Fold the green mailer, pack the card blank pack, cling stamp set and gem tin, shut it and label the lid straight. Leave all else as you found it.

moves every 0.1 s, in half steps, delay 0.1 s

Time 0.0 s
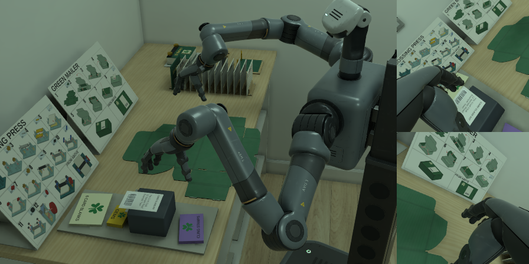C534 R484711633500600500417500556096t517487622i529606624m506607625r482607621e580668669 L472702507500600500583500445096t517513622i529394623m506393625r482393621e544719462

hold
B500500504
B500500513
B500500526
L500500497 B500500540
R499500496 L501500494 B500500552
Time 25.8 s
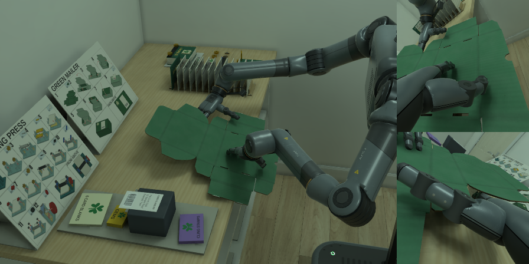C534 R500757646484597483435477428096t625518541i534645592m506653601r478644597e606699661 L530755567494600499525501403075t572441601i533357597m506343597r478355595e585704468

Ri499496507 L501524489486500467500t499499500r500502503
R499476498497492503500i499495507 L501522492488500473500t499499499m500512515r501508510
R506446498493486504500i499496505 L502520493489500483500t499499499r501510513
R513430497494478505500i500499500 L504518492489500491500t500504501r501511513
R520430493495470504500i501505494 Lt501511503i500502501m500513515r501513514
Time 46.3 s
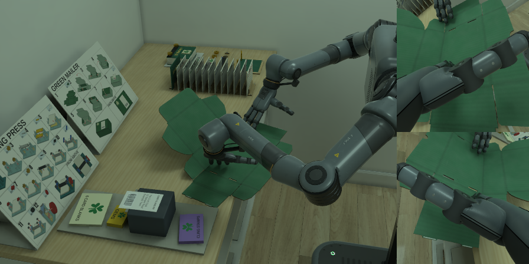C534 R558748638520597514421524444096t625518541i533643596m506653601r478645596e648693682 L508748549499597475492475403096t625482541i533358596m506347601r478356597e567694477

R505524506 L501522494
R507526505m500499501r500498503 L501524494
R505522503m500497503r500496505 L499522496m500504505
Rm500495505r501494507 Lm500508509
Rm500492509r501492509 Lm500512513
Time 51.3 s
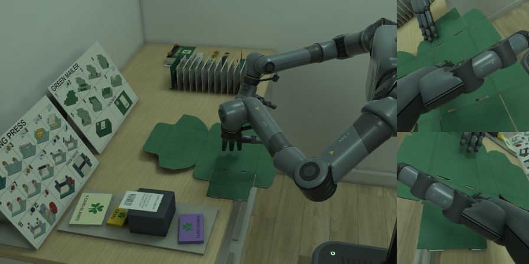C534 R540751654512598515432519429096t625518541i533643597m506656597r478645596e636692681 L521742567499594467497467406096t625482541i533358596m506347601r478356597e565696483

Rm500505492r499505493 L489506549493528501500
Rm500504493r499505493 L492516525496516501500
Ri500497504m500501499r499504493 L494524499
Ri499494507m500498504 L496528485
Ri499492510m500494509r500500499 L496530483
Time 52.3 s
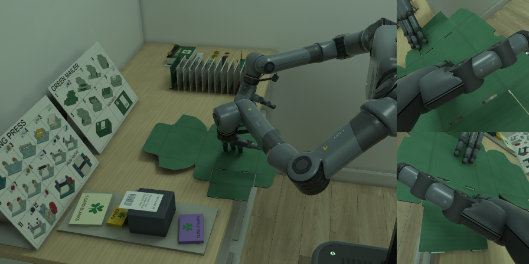C534 R540750653512598514431519430096t625518541i533639601m506654600r478645596e635692681 L518749571493595469482468407096t625482541i533357596m506340592r478355596e562696491

R510474518i501504495m500500499r500501499 L501522494r500502503
R507470518503498495500m500500499r500498502 Li500502502m500513515
R505472519505498493500m500502497 Lm500513515
R505474522502496493500m500505494 Lr500499498
R503476531501494494500 Li500500499r500496494
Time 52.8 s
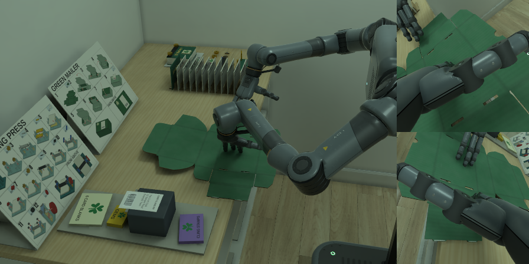C534 R544742658515597518434523428096t625518541i533642596m506652603r478644597e637687684 L518749572493595470482469407096t625482541i533358597m506342594r478356598e562697491

R500478552500490497500 Lr499496493
R494484568502488499500m500500499 Li500499498r500497496
R480488569502484499500m500499501 Lr500501502
R458492562500482500500m500498502 Li500499500m500512514r500503504
R433500548499482498500 Li500500501r500503504
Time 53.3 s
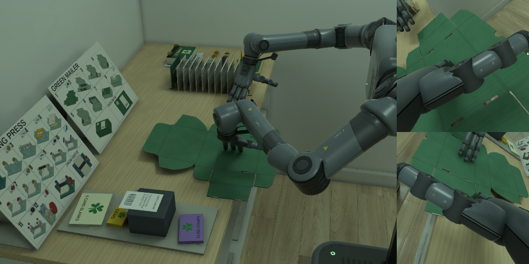C534 R540737674513597520444524421096t625518541i533642596m506654600r478644597e633684684 L518749572493595469482469407096t625482541i533357595m506342594r478354595e562697491

R413506539502482499500
R403508534502482499500
R412508529500484500500
R447506518501490502500
R480504507 L499522490i500501501r500501501
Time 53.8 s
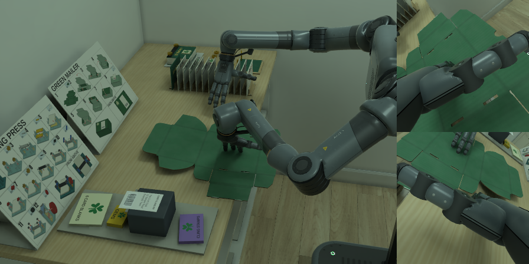C534 R520738682511597521456524413096t625518541i533642596m506653601r478644597e608682674 L518749572493595470481469407096t625482541i533357596m506342594r478355596e562697491

R497502503 L501522492i500502502m500512514r500501502
R498502501500500500500 Lr500502502
Li500502502r500502503
Lm500512514
Li500501501r500502502
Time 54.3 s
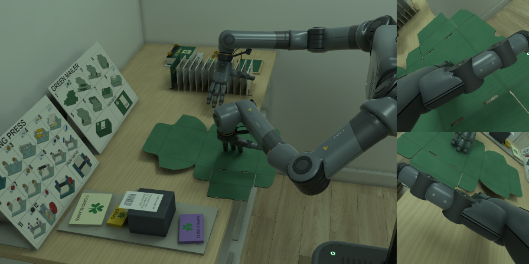C534 R521738682511597522456524413096t625518541i533642596m506653601r478644597e608682674 L518749572493595470482469407096t625482541i533358597m506342594r478356598e562697491

Lr500498496
R487514500494504502500 L505526491487490497500i500499500r499495493
R472532495485510510500 L515530487493480495500i500499499r500496493
R461542491477514514500 L522534489498474494500r500501500
R461546491476514515500 L525534489498472494500r500503504
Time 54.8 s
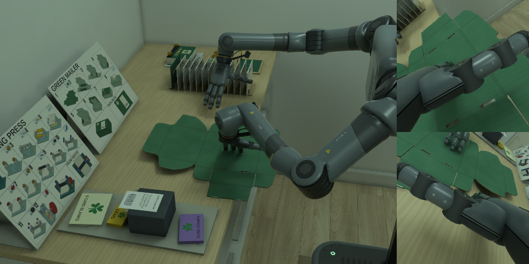C534 R516743681506599512450513414096t625518541i533642596m506653601r478644597e605684671 L521751571498597475491475404096t625482541i533357596m506342594r478353592e566699487

R460546489476514515500 L526532491499472493500i500500499r500503505
R458546491477516514500 L525532492498472491500m500513515
R459542482479514512500 L526532494499472490500r500503505
R464536473482512513500 L527532495501472492500i500500501r501506507
R479526475489508509500 L520528493498478491500i500502503m500513515r501509510
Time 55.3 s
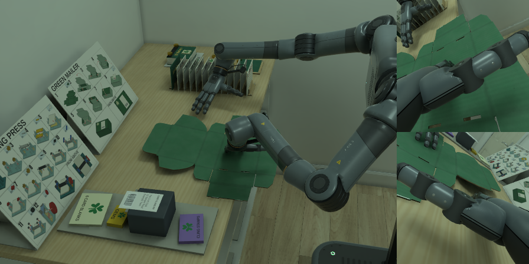C534 R505754676493599491439489421096t625518541i533642596m506653601r478644597e592681658 L528754572507599488513487402096t625482541i533357596m506342595r478353594e575705480

R492512491e490502488 L512524493i500500501r501510511
Re492498494 Lm500513514r501511512
Lm500513514r501511512
Lm500513514r501510510
R495504497500504500500e525526518 Lm500512513r501507507
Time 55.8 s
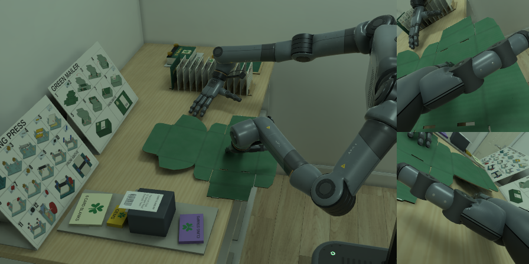C534 R505755675491599490438486422096t625518541i533642596m506653601r478644597e591681657 L529754573508599491518490402096t625482541i533357596m506344598r478356597e576706479

R497510484498510501500e562560540 Lm500511512r500504504
R504516473497514503500e576566541 Lm500510512
R506514469495514504500
R501512467494514505500 Lm500512513r501506506
R492510460494510505500 L504522489486498493500m500514515
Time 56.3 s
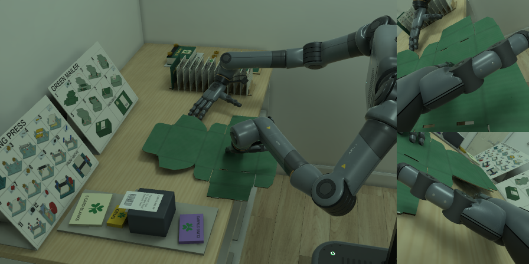C534 R505758668488599488430483430096t625518541i533642596m506653601r478644597e606695664 L529754572508599491518490402096t625482541i533357596m506343596r478354595e576706479

R485508448495502504500 Lr501508508
R480506439495496504500 Lr501508509
R479502437495494504500 Lr501509509
R478498440497490503500 Lr501509510
R478492443497486503500i500500502
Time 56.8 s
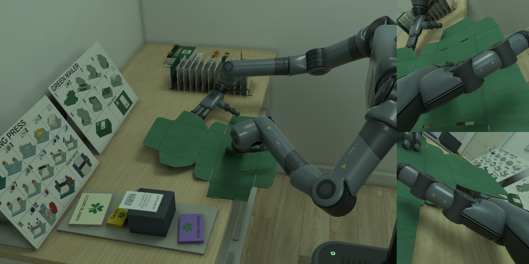C534 R501759654485598484432478430096t625518541i533642596m506653601r478644597e606698661 L529754572507599491518490402096t625482541i533357596m506344597r478356597e577706479

R484474456495482504500i500498504 Lm500514515
R492448478494478505500
R505434493493474504500i500499502
R517432496496470501500i500502498 Lr501508507
R526438494502466499500i501505494 Lr501506505
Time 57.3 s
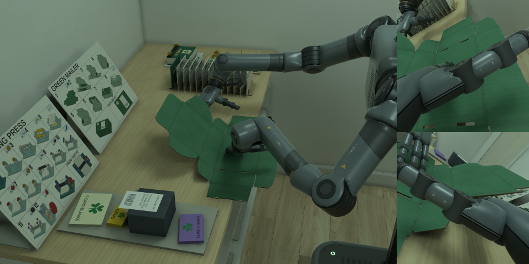C534 R500746646486596476450472418096t625518541i533640600m506653601r478644597e601694660 L529754573507599491518490402096t625482541i533357596m506344598r478356598e577706479

R531442490507464496500 Lm500514514r501505504
R533452486512466493500i501505494
R534462482516470492500i501504493 Lr500504505
R538468476520472493500i501504493e510486521 Lr501505507
R545472476523474494500i501504493 Lr501505507
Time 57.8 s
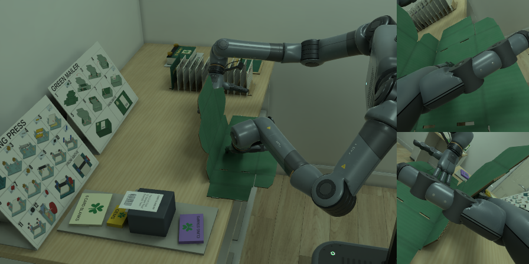C534 R509734643495599484474483405096t625518541i534645593m506653601r478644597e601690663 L529754572507599491518490402096t625482541i533357596m506344597r478356596e577706479

R555482472523480494500i501505493
R565494469519488495500
R550502476513496497500i501504493 Lr500502502
R519504489504498499500i500503494 Lr500497496
R500502497i500502496 Lr499495493
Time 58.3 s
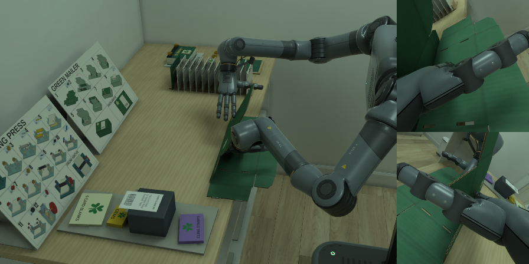C534 R523731637500600501485501401096t625518541i534649589m506653601r478644597e610691670 L529754572507599491518490402096t625482541i533357596m506344597r478354596e577706479

Lm500514515r499496493
Lm500514515r500496493
Ri500502496 Lm500514515r500503504
R498490525504508499500 Lm500514515r501505507
R497474562509518498500 L502522490i500499499
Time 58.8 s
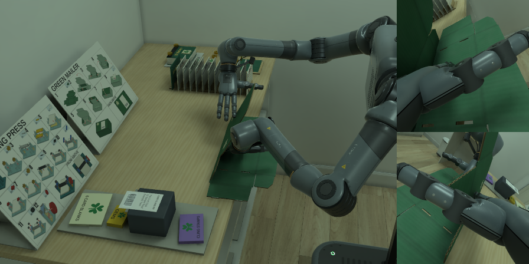C534 R523730639501600502483502402096t625518541i534648589m506653601r478644597e610690671 L529755572508599491518490402096t625482541i533357596m506342595r478353593e577706479

R495468588513524497500 Li500497496m500513515r501504506
R493470592513524497500 Li500499498r501507508
R489484590513518497500 L502524490r501510511
R486500590510512497500 Lr501509510
R483508589510510497500 L502526490i500498497m500514515r501511511
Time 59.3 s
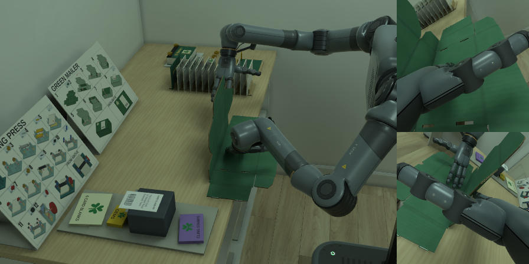C534 R522724660504599511466512407096t625518541i534648589m506653601r478644597e612685675 L529754572507599491518490402096t625482541i533357597m506343596r478354595e577706479

R482512588510510497500
R478534560510506497500i500501499 Li501495493
R473568520507502496500i500499502 L504528489i501496494m500514514r501511510
R468590496506500498500i500497504 Li500497496m500514514
R467592491504500499500i499496506 L504530486i500499499r501510510
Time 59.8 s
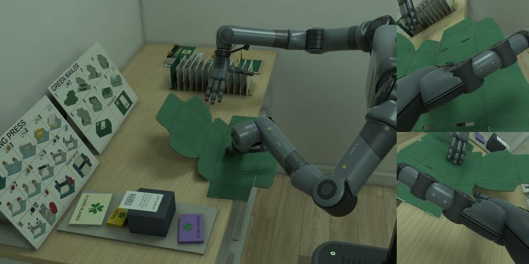C534 R517736676509598518461520410096t625518541i534647591m506653601r478644597e604683670 L529754573507599492518491402096t625482541i534355595m506345598r478356597e577706479

R476566494504500499500i499496505 L504530486m500512513r501509510
R489530496 Li500501500m500511512r501507508
Li500501501m500511512
Li500502502r501509509
Lm500511513
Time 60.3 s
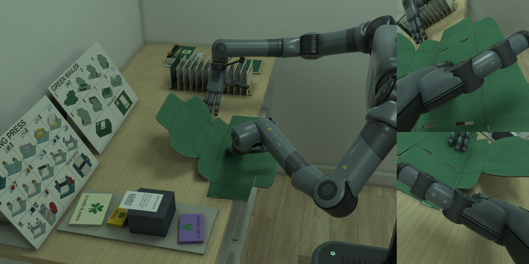C534 R514745675509598520461522411096t625518541i533643596m506653601r478644597e600684666 L529755572506600492518491402096t625482541i533356595m506344597r478355596e577706478

R491512489498494501500 Lr501509509
R485524473495486504500 Lm500512514
R484524456497482503500 Lm500514515
R486510446502484499500 Lr501510510
R503494453506488498500e511506509
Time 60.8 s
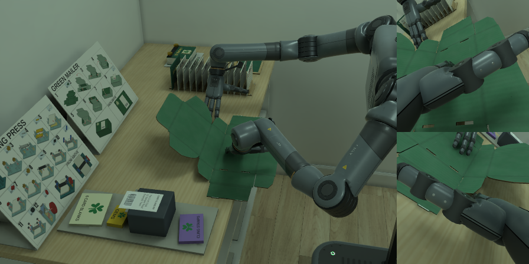C534 R512748668506598519469520407096t625518541i533643596m506653601r478644597e598685663 L529755572506600493518492402096t625482541i533357596m506344597r478355596e577706478

R520486468506492498500 Lr501510510
R532480479504496499500 Lr501511510
R533476480
R523482486502500499500i500499500 Lr501511510
R506492495 Lm500514514r501510510
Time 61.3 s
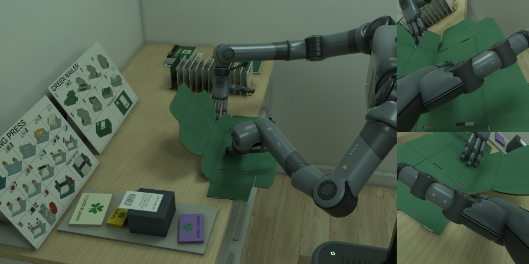C534 R518743661505597523474524406096t625518541i533643597m506653601r478644597e605688669 L529755573506600493518492402096t625482541i533357596m506344598r478356597e577706478

Lr501507508
Ri500502498 Lr501505507
Ri500500501
Ri500498503 Lr501506507
Lm500514514r500504504
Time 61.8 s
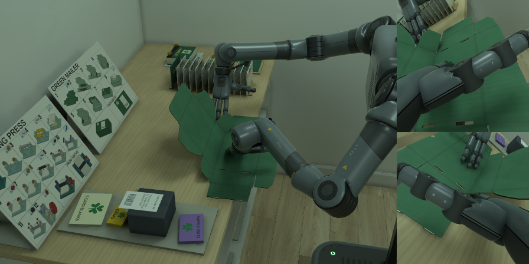C534 R518742660506597524474524407096t625518541i533642597m506653601r478644597e606688670 L529755572506600493518492402096t625482541i533357596m506344597r478355597e577706478

R496502498i500500501 Lr500498498
Ri500502498 Lm500513514r499495493
Ri501505495 Lm500512513
R497502500i501505494 Lm500511513r499495493
Li500501502r499496493
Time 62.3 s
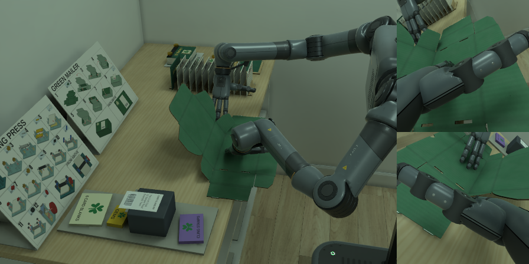C534 R518742660506597524474524407096t625518541i533641599m506653601r478644597e606688669 L529755572507599492518491402096t625482541i533356595m506342594r478352592e577706478

Ri501505493 Li500502503r499496493
Ri501504493 Li499504504r500500499
Ri501504493 Li500502502r500502503
Ri500501497 Li500501500r500503504
Ri500498502 Li500503502m500513515r500501501
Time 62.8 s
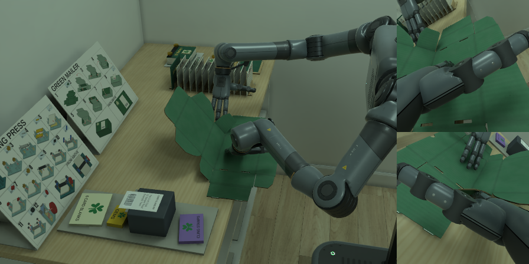C534 R518742660506597524474525407096t625518541i534646591m506653601r478644597e606688669 L529755572508599492518491402096t625482541i533356595m506341594r478352592e577706478

R499500498i499495508 Li500504504m500513515r500500499
R519494492 Li499504505r500497496
R544488484499500498500i499495507 Li499504505m500513515r499495493
R558486475i500496504 Li499505506
R556490467i500501498 Li499505506r500500499
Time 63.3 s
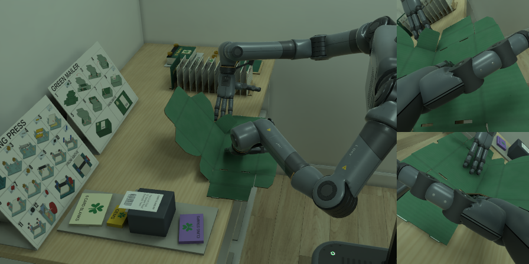C534 R526739657506597524474524407096t625518541i533639601m506653602r478644597e614689674 L529755572508599492518491402096t625482541i533358597m506342594r477349588e577706478

R545496454499500498500i500504495 Li499505506r500503505
R535504445 Li499504505r500504505
R512512443m500502498 Lm500513515r500502503
R488520442m500503496 Li500503504r500504505
R468532449m500503496 Li500503503r501507508
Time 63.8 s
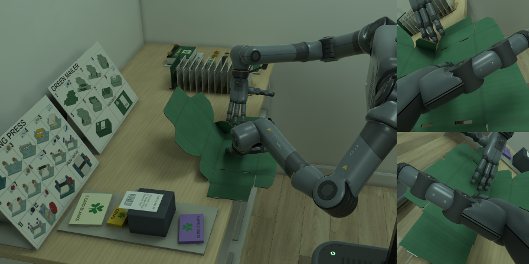C534 R533741642506597523474524407096t625518541i533643597m506654600r478644597e619693674 L529755572508599492518491402096t625482541i533358598m506342595r478352593e577706478

R459540461m500500499 Li500501500m500513515r501506507
R485512479m500499502r500501499 Li501495493m500513515r501507508
R522470492 Li501495494m500514515r501509510
R544444502m500499502r500501499 Li501495493m500514515r501511511
R548440507 Li501495493r501512512
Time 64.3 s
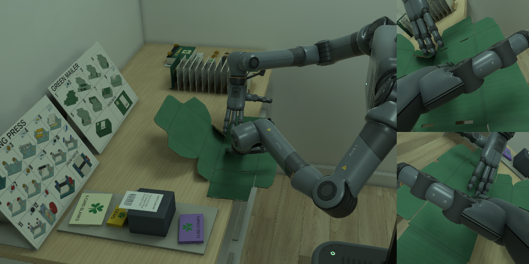C534 R532740637506597523474524406096t625518541i533643597m506654600r478645597e616694672 L529755572507599493518492402096t625482541i534355595m506343596r478354595e577706478

R542438528 Li500498498r501512512
R534436550m500500499r500499501 Li500501500m500514514r501513512
R520454543 Li500503504m500514514r501512512
R507482520m500499500 Li500503504r501511511
Lm500511513r501510510
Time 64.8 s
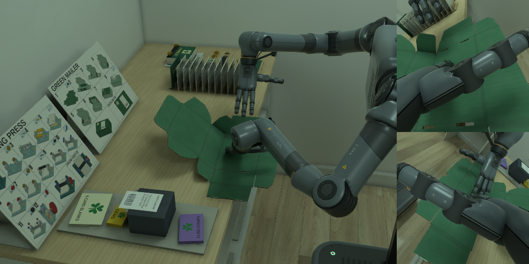C534 R542726645506597523474524406096t625518541i533643597m506653601r478644597e625689680 L529754573506600493518492402096t625482541i534355594m506345598r478356597e577706479

Rm500500501 Lm500510511r501509510
Lm500510511r501509510
R499502498 Lm500512514r501510510
R518514490496504501500 L504516489488498495500m500513514r501507507
R542530475490508503500 L502502490495498497500m500514515r500504504
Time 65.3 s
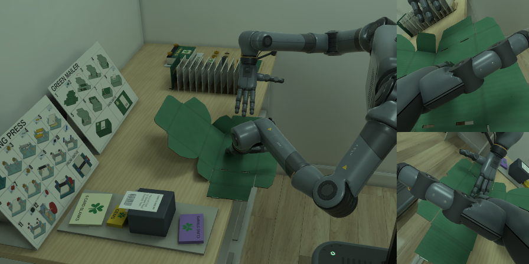C534 R542726644506597523474524406096t625518541i533643597m506653602r478644597e625688680 L529755572506600493518492402096t625482541i533357596m506344597r478355597e577706478

R559536464485510504500 L495492491489506499500r500503503
R563536460485510504500m500500499 L486486496479516500500m500513512r500501500
R562536462487510503500e573510507 L479482500473522499500m500510509r500498498
R560538463487510503500 L476480502473522499500m500506506r500497497
R562538462485510504500 L474480503472524500500m500501501
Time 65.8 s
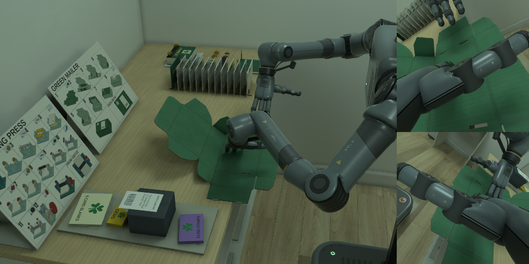C534 R558735634504599511464511407096t625518541i533643597m506653601r478644597e643693682 L526750572503599483506483402096t625482541i533357596m506352606r478358599e572703480

R560538460485510504500 L475480505473524502500m500496495r500499499
R558538460484510506500 L475478508476522502500m500491490
R553542458482510507500 L478478511478522502500m500490488
R550544453479510510500 L483492504486516502500m500495494
R546546452478508511500 L492512494493506501500m500502502
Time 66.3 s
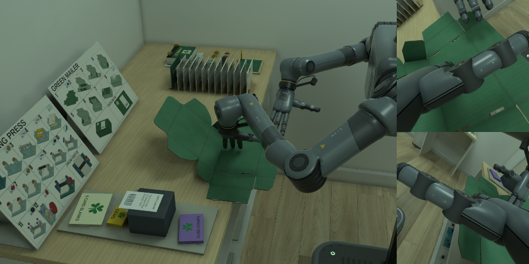C534 R574747621497600493455493411096t625518541i533643597m506653601r478644597e667697678 L519745573495593463485463408096t625482541i533357596m506343596r478356597e560695493

R543548448477508514500 L498524486m500504505
R540548448477508514500 L500528484m500504505
R540550448476508512500 L500534484m500509511
R537550451478508511500 L499538483
R523554465485504507500 L500536484m500512515
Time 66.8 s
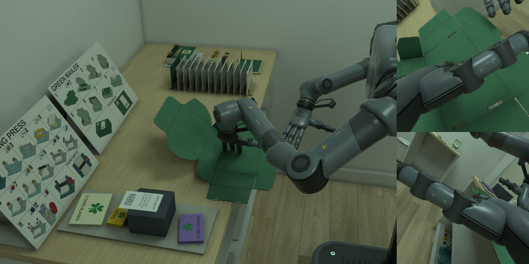C534 R584758608485596475451471418096t625518541i533643597m506653601r478644597e680700670 L518748571494594466485466407096t625482541i533357596m506340592r478355596e561696491

R507556486 L500532487i500501501r500502502
R496558498 Li500501500r500504503
R496558501e493522485 Lr501505505
R498540501 Li500503502r501506506
R498516501 Li499504505r501506507
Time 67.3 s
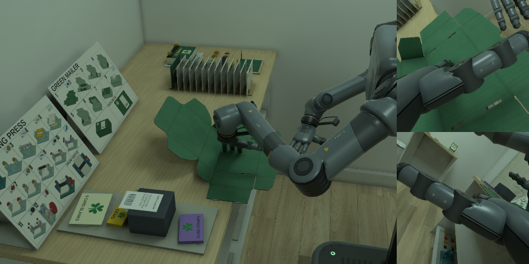C534 R586773604483594471451466420096t625518541i533643597m506653601r478644597e683705664 L518749571494595470485469406096t625482541i534356594m506340591r478355596e563697489

R496502501500500500500 Li499505506r501505507
Li499505507
Lm500513515
R483500501 Li499505506m500513515
R466500500 Li500503504m500513515r500503503
